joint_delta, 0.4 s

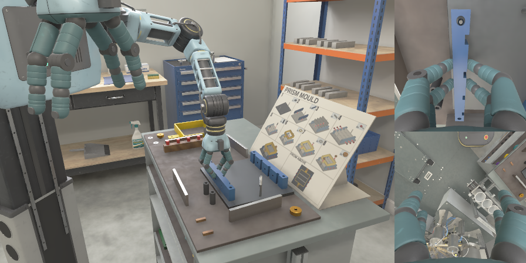R joints -43 132 60 104 -59 89 138, 429 -194 456, 0 0 -100, 0 100 0, 112, tips 19 -66 131, 19 66 131, -19 66 131, -19 -66 131. L joints 73 69 -116 107 -112 52 94, 356 332 58, 1 -3 -100, 69 72 -1, 13, tips 18 14 130, 19 -15 131, -19 -15 131, -19 14 131. Torso joints 891. Base. Camera 709 -457 539, -44 82 -37, 89 46 -3

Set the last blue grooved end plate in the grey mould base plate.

R499502500498500499500500 L493497500492498489498487t500477488i500536477m500536476r500464476 B500500500
